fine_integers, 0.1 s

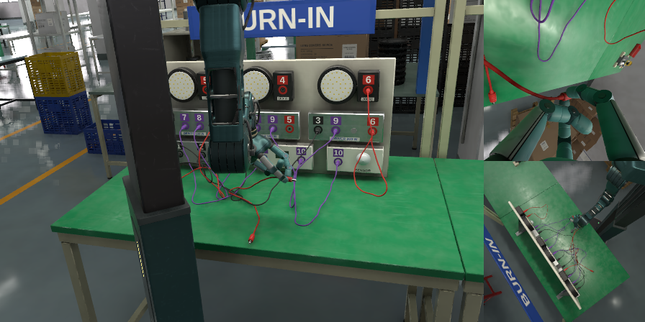R 261 105 151, 50 -49 -71, 43 -57 70, 21, tips 0 30 106, 11 6 149, -12 7 150. Base. Camera -232 -895 676, 32 87 -39, 93 -37 -7
26119,10494,15143,22683,8051,4260,2098,0,2990,10593,1091,630,14923,-1201,694,14994,0,0,0

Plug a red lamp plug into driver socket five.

28201,11579,17347,21675,10985,5658,1712,0,2984,10598,-992,-561,13350,865,-487,13519,10,0,-5
